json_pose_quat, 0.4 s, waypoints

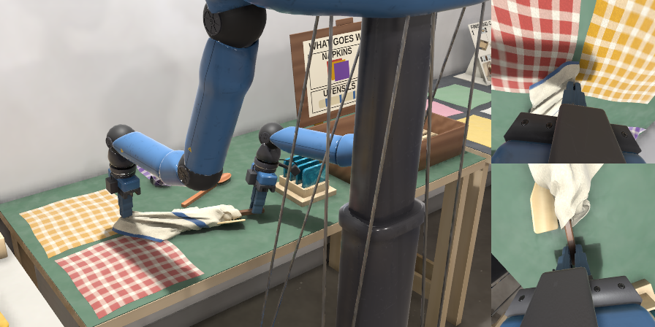R 400 -70 830, 7 20 -98, 94 -33 0, 12. L 538 270 870, 10 0 -100, 100 0 10, 2. Base. Camera -818 840 1678, 74 -53 -42, -59 -81 -1
{"right": {"position": [0.400, -0.070, 0.830], "rotation": [0.059, -0.810, -0.576, -0.087], "gripper": 0.012}, "left": {"position": [0.538, 0.270, 0.870], "rotation": [0.036, 0.705, 0.707, 0.035], "gripper": 0.002}, "base": [0.000, 0.000, 0.000]}

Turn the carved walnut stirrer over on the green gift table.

{"right": {"position": [0.400, -0.069, 0.830], "gripper": 0.000}, "left": {"position": [0.543, 0.284, 0.872], "rotation": [0.036, 0.706, 0.707, 0.040], "gripper": 0.003}}
